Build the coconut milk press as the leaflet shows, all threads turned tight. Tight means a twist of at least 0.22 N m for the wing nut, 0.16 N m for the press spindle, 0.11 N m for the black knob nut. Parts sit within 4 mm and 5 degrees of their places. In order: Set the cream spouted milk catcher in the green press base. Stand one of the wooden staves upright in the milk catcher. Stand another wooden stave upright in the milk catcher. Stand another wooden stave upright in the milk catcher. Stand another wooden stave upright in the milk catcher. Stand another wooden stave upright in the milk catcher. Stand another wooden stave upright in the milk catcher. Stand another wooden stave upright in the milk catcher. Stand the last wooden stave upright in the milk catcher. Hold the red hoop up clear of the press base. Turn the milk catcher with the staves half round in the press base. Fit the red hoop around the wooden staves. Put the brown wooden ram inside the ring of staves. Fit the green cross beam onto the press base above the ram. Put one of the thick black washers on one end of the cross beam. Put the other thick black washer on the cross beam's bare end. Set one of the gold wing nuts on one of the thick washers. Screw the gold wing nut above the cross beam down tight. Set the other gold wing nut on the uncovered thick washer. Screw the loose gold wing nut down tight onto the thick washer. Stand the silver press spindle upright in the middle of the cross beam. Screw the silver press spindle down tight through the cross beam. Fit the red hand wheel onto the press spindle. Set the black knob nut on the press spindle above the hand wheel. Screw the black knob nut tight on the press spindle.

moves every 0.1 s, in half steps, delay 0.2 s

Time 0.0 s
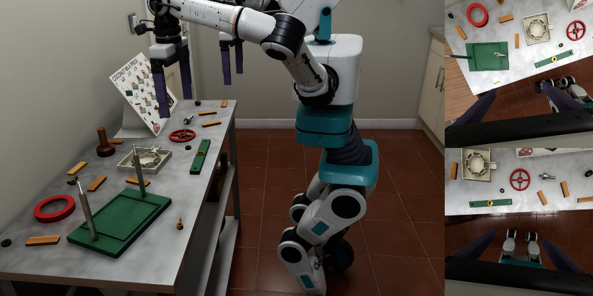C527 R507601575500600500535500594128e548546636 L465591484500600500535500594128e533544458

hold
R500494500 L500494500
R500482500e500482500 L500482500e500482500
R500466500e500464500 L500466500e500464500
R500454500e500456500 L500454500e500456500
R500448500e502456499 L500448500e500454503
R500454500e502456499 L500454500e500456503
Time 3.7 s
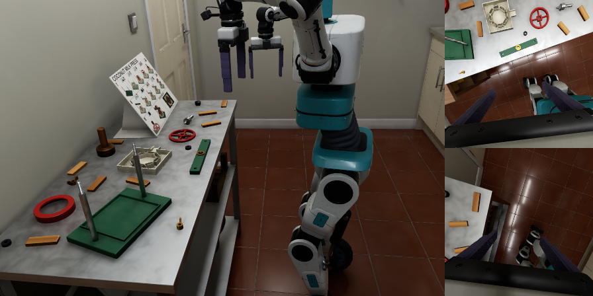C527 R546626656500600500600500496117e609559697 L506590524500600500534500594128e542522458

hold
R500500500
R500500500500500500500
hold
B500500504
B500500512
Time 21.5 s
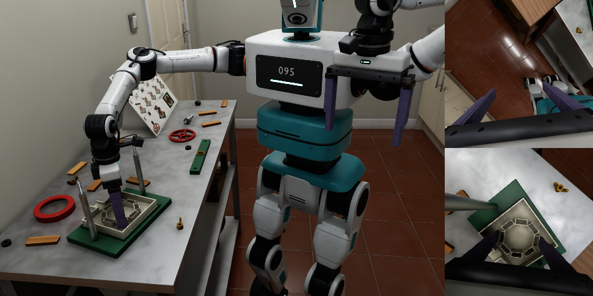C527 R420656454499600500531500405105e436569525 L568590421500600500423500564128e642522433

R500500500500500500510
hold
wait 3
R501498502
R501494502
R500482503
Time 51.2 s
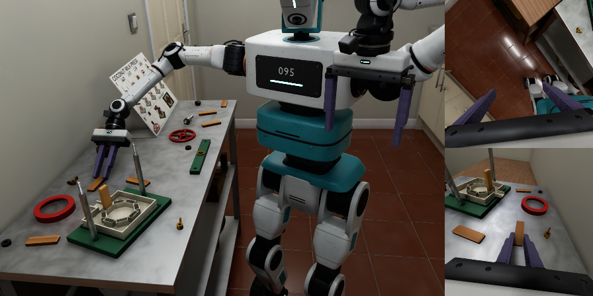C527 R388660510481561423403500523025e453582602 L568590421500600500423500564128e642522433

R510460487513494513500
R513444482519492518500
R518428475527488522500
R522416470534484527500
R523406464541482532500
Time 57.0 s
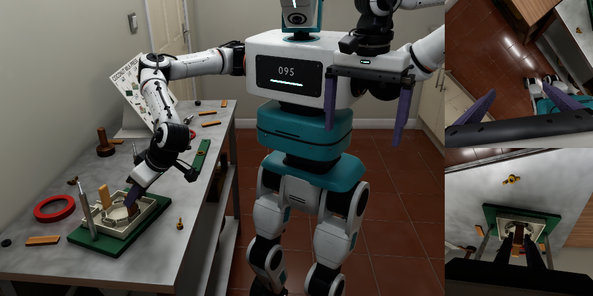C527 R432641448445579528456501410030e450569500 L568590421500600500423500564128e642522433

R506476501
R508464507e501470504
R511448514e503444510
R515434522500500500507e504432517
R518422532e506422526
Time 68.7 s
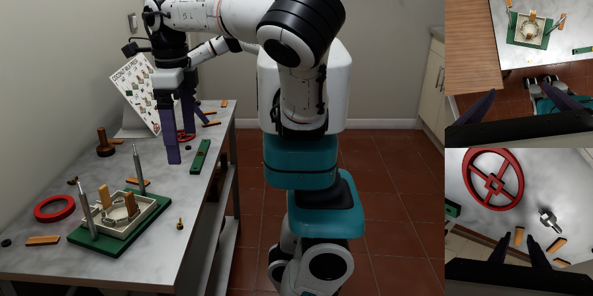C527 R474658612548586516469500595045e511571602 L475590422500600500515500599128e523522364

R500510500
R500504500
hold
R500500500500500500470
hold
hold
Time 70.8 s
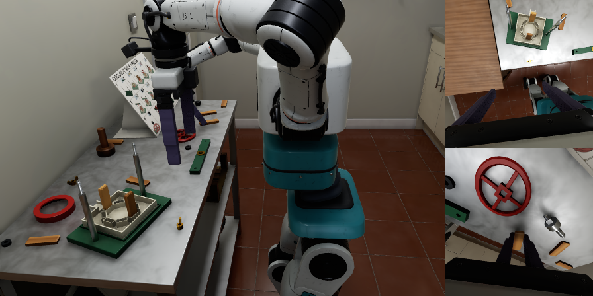C527 R471655604545588515469500595025e511569602 L475590422500600500515500599128e523522365

R468472390494500515500e487480487
R469476381492500519500e487482487
R471478377489502522500e493484491
R473478376487502526500e493484491
R476476376488500530500e498482494
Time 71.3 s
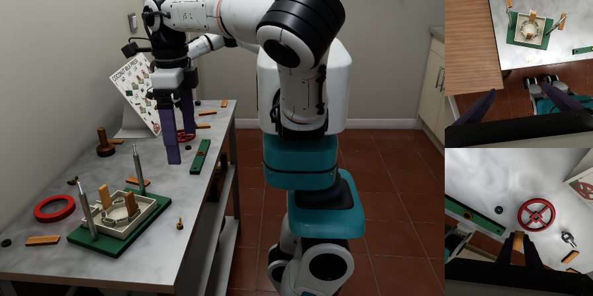C527 R463648578534594511468500595025e507564599 L475590422500600500515500599128e523522365

R477474375486500534500e497482492
R477474375486500537500e495482491
R477472375484500538500e492480486
R476472373484500541500
R477472375484500541500
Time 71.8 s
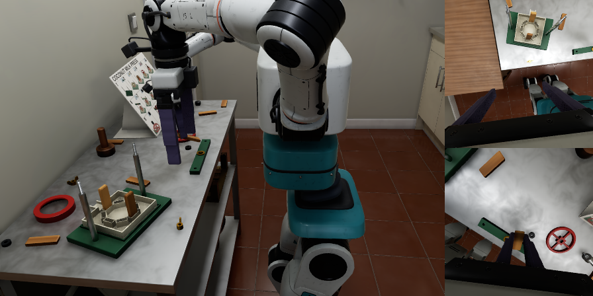C527 R456640540501600499468501595025e505558595 L475590422500600500515500599128e523522365

R477472375484500541500
R476474376485500542500
R474478378485500542500e454484439
R472480379484500544500
R472484382485500545500
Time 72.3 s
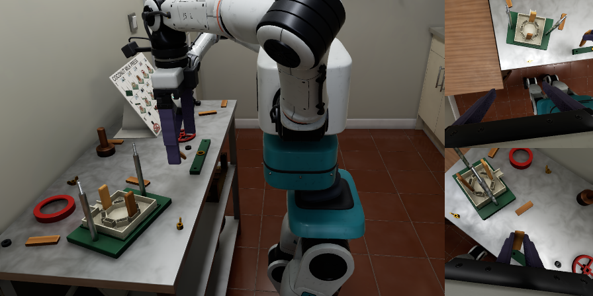C527 R450633505462592486468501595025e495553583 L475590422500600500515500599128e523522365

R472488384485500545500
R467492391486500544500e448536403
R461498400487502541500e457538404
R461502416488500533500
R465506433492500525500
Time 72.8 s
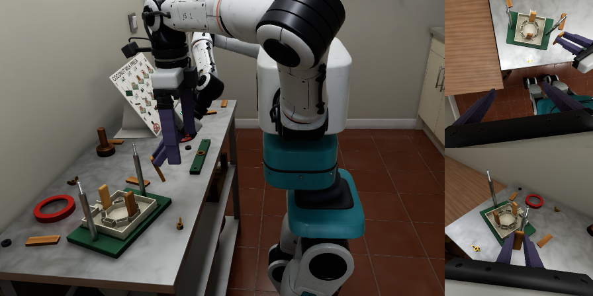C527 R442630473429566475467500594025e481560557 L475590422500600500515500599128e523522365

R467508452495500519500
R469510468498500514500
R476510483e497510480
R482510494e498504491
R489506499500500500500e499502498
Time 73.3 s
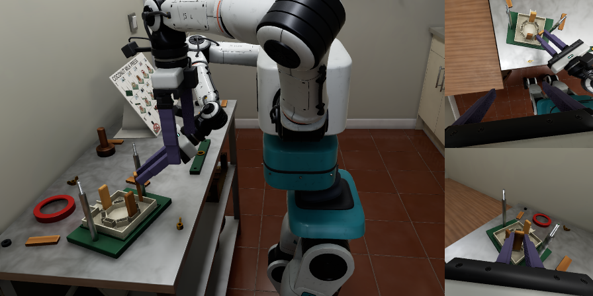C527 R434632458418550471467500594025e477568545 L475590422500600500515500599128e523522365

hold
hold
hold
hold
R501504502
R501510502
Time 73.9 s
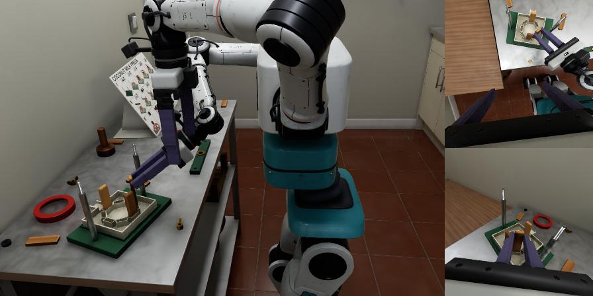C527 R432633457418550472467500594025e477568545 L475590422500600500515500599128e523522364

R498512501500502500500
R498510501
R500512500
R501512502
R501512502
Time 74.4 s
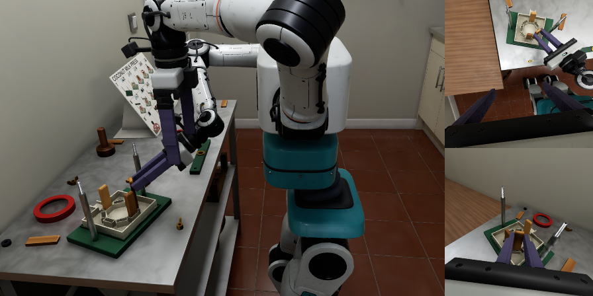C527 R432635458418550472468500595025e477570544 L475590422500600500515500599128e523522364

R500510500
R500512500500500500500
R500512500
R500512500
R500512500
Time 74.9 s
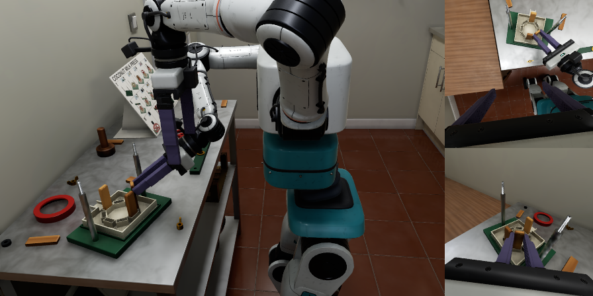C527 R432638458418550472468500595025e477573544 L475590422500600500515500599128e523522364

R500510500
R500506500e500500497
R500500500e501500502 Le500500500
hold
hold
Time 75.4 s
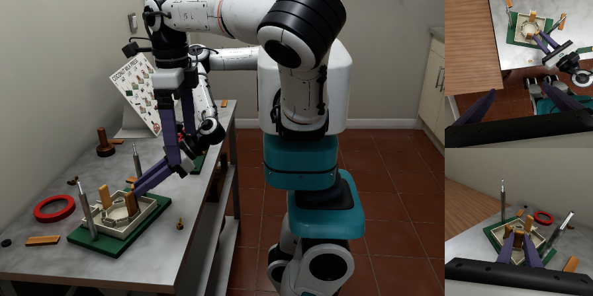C527 R432640458418550472468500595025e477574544 L475590422500600500515500599128e523522365

hold
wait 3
R500500500500500500510
R500500500500500500505
hold
hold
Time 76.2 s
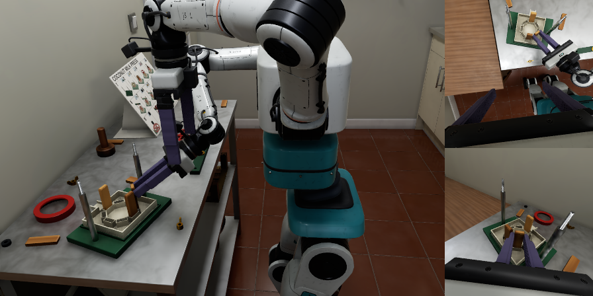C527 R432640458418550472468500595025e477574544 L475590422500600500515500599128e523522364

hold
hold
R501498502
R504494502
R508488504
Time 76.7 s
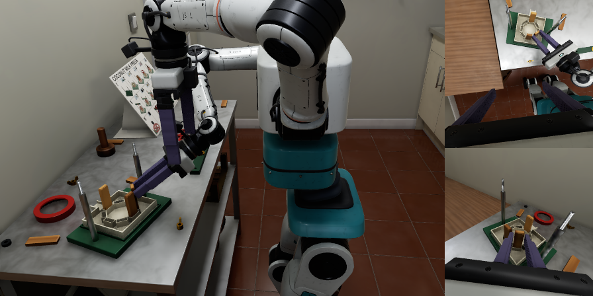C527 R432640458418550472468500595030e477574544 L475590422500600500515500599128e523522364

R513480507503500498500
R520470512508500494500
R524462517515498490500
R524454524522498485500e509432508
R525446531528496480500e516418510
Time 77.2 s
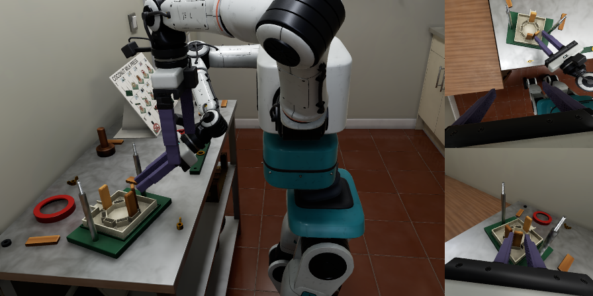C527 R435635460419552473468498595030e477570545 L475590422500600500515500599128e523522364

R526442536536494474500
R522440541542492469500
R519440546544490465500
R520446553541488465500
R523454561538486467500
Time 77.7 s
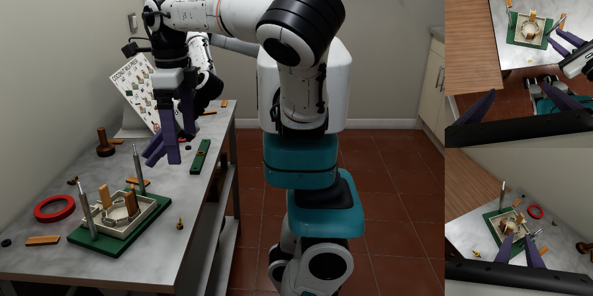C527 R442619470435576491459475588030e483546549 L475590422500600500515500599128e523522364

R524462575533488471500
R526472587527490476503
R527484601522490483500e526486561
R528492613519492485504e533490576
R530498622514494489500e537502588
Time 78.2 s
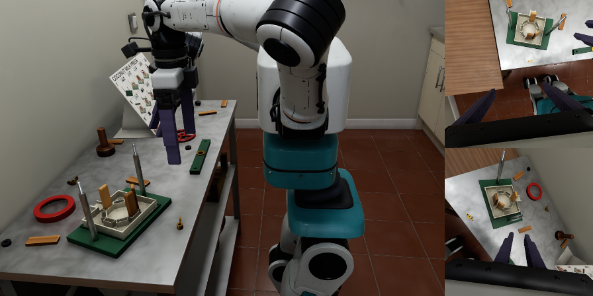C527 R449608490458590511441464572030e489540559 L475590422500600500515500599128e523522364

R531504626513494490500e544510598
R530506627512494493500e554514593
R530504627512496493503e562518591
R530504627512496493500e570524588
R531504629514494492500e576530583
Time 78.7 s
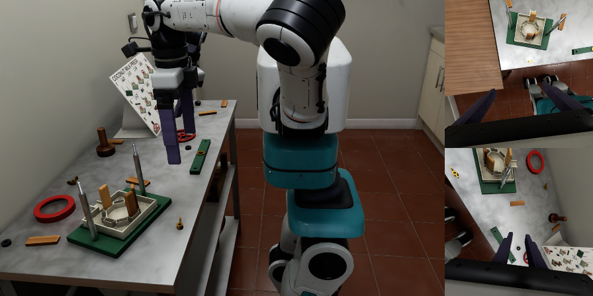C527 R457608524465592519432461563037e503542586 L475590422500600500515500599128e523522364

R531504629513494490500e581534576
R530504627511496491503e588536568
R530504627511496491500
R530504627513494490500
R531504629513494490500
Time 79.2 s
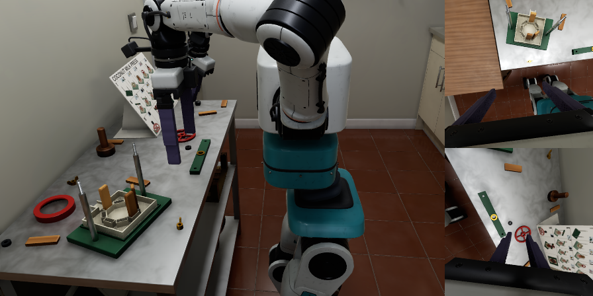C527 R465608556471592526427461556040e522550604 L475590422500600500515500599128e523522364

R531504629511496491500
R531502629511496491500
R530502627513494490503
R528502628513496490500
R529504630513496490500
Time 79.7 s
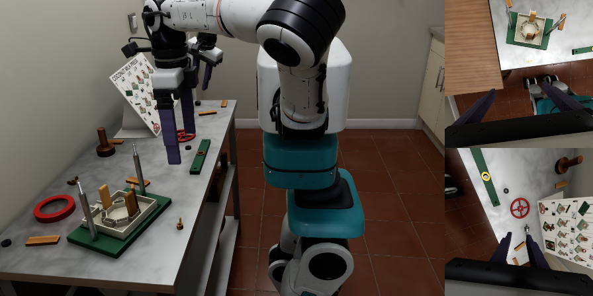C527 R474609591477592533420463547040e547565614 L475590422500600500515500599128e523522364

R531508629514494492500
R529514623515492490500
R527526617520492487500
R524540611525490483500
R525556603527488479500
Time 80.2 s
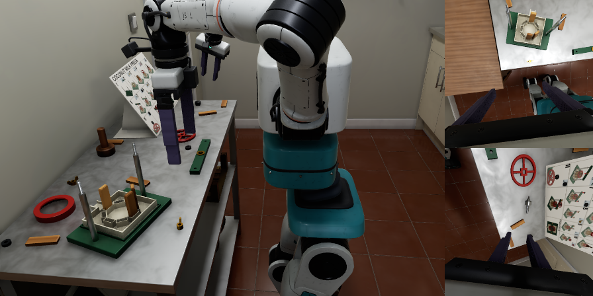C527 R483612629485589542413468537043e564576615 L475590422500600500515500599128e523522364

R524570594530488476500e512514496
R522584585534486473500e503510498
R518590578536486471500
R515586567532488472500
R513576558527490476500
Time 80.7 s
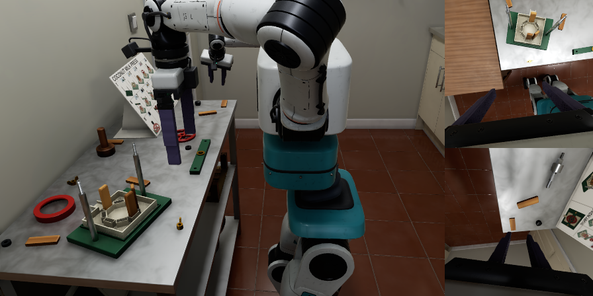C527 R490631654498577563403482519043e566578614 L475590422500600500515500599128e523522364

R509562547521492481500
R507548535514494486500
R503532523510496490500
R501518514
R499508506502498499500
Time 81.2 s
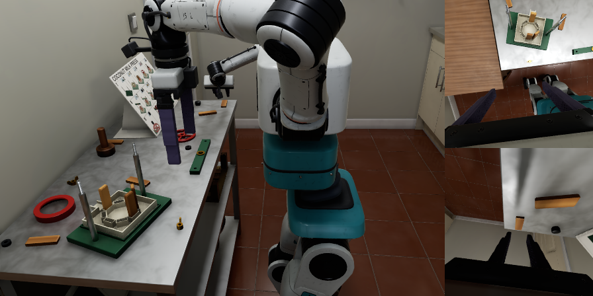C527 R494649668507563577401499510043e558578615 L475590422500600500515500599128e523522364

hold
R500500500
hold
R500502500
R500508500
R500518500
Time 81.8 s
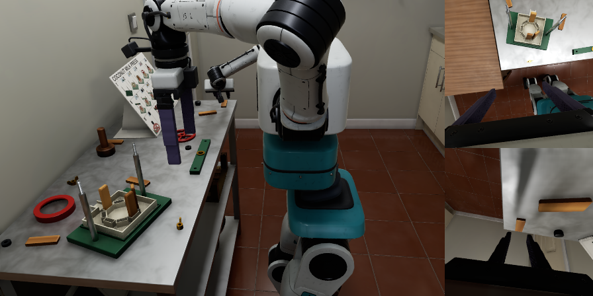C527 R494650669507562578400500509043e558578615 L475590422500600500515500599128e523522364

R499528498
R500532497
R500528497
R500522500
R500516500
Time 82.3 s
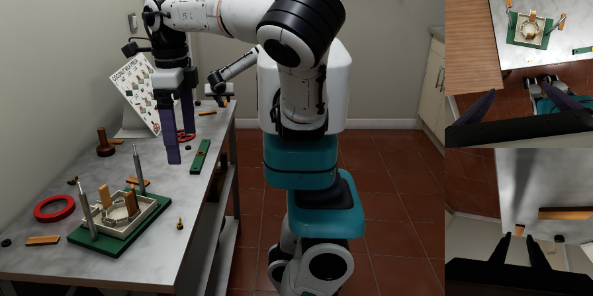C527 R494657669507562578400500509043e554579615 L475590422500600500515500599128e523522365

R500510500
hold
hold
R500500500500500500472
hold
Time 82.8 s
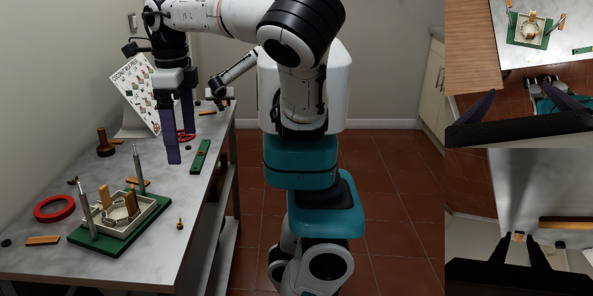C527 R494660669507562578400500509043e553579615 L475590422500600500515500599128e523522365

hold
hold
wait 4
R500494497
R498488491
R492482481
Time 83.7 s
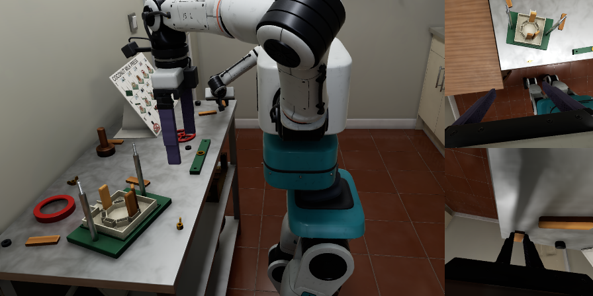C527 R494660669507562578400500509025e553579615 L475590422500600500515500599128e523522365

R485476471501500502500
R474470454
R465466441501500502500
R456462425500500503500
R446460413501500504500e446488497
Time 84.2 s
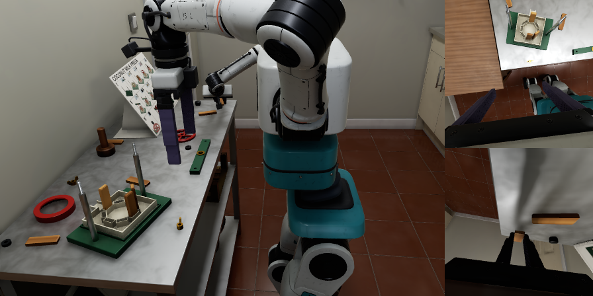C527 R490653660506561579400499509025e551578615 L475590422500600500515500599128e523522365

R440462402498502504500e431484494
R439466395495502507500e425484486
R441470391491500507500e428484483
R444472388486500508500
R447476386482500509500
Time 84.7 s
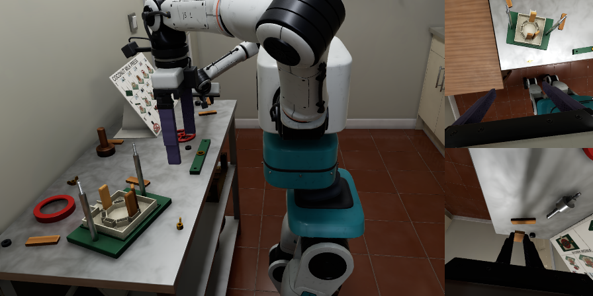C527 R474643634503563577401494509025e533574613 L475590422500600500515500599128e523521364

R449478382477500510500
R452480379474502513500
R456482377472502512500e449486474
R457482376469500512500e453484473
R456480374469500512500e455484472
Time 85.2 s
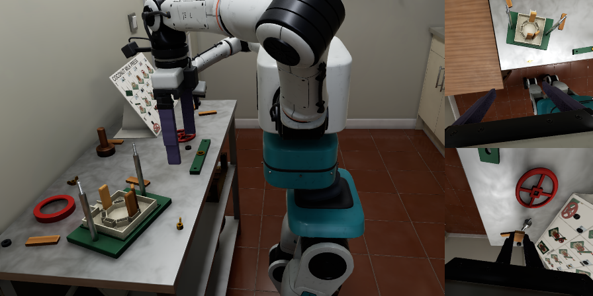C527 R461637604497576565402486511025e520572608 L475590422500600500515500599128e523521364

R456480374469502512500e455486469
R454480375469502512500
R454478375469502512500
R457478376467502511500
R459478374467502511500
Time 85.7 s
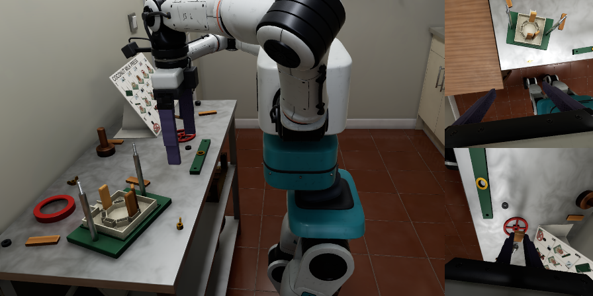C527 R448631565487592538404479519025e503568596 L475590422500600500515500599128e523522365

R456478374467502511500e459496458
R456478374469502509500e459492451
R456478374469502509500
R457476373468502508500
R457474373467502506500
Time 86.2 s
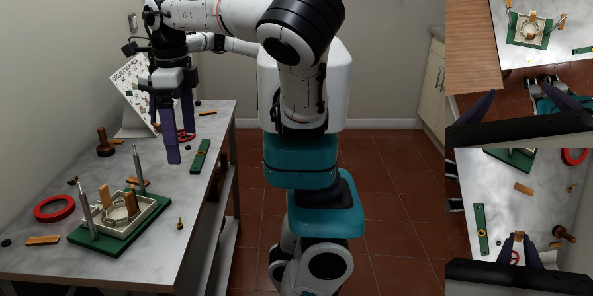C527 R436624530479597510407477528025e492567583 L475590422500600500515500599128e523522365

R460476373468502508500
R462478372467504506500e473508450
R466480371465504505500e474506444
R471480370467502503500
R473482370467502503500
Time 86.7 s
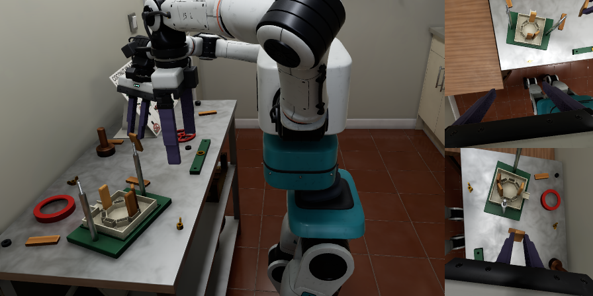C527 R426618498475595483408482536025e484569570 L475590422500600500515500599128e523522365

R476486373466504502500
R480498385470504501500
R483510398474502500500e489524450
R487526416478502502500
R487540436483502501500
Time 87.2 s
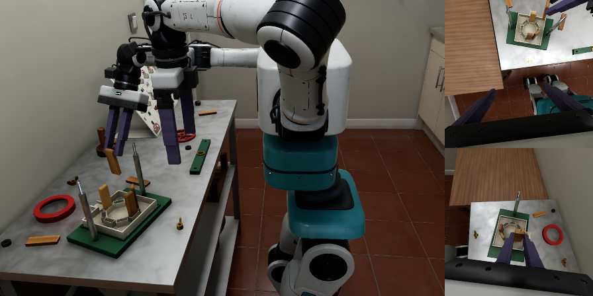C527 R420614462473586456410494543025e478575553 L475590422500600500515500599128e523522365

R491550456490500500500
R494554474493500501500
R496552488
R498546497
R499534498
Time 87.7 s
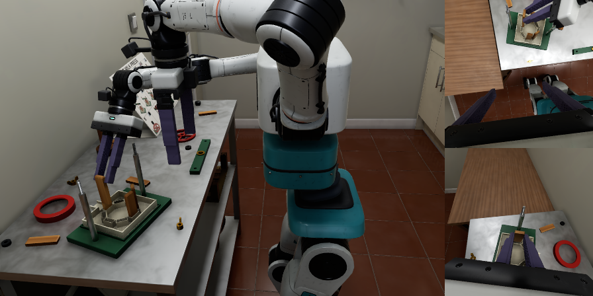C527 R417627446473579445410500544025e477586544 L475590422500600500515500599128e523522364

R500522497
R500510500
hold
hold
hold
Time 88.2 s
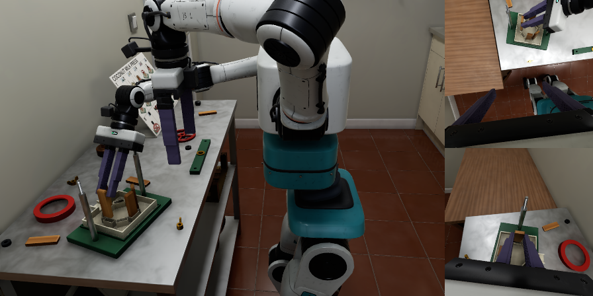C527 R416633445473579444410500544025e478588544 L475590422500600500515500599128e523522364

R500500500
R500504500
R500508500498500501500
R500510500
R498512501498500501500
R500512500
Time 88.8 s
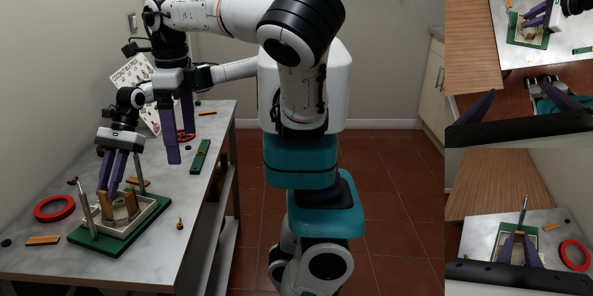C527 R416635445473578444410500544025e478590544 L475590422500600500515500599128e523522364

R500510500
R500510500
R500512500
R500512500
R500512500
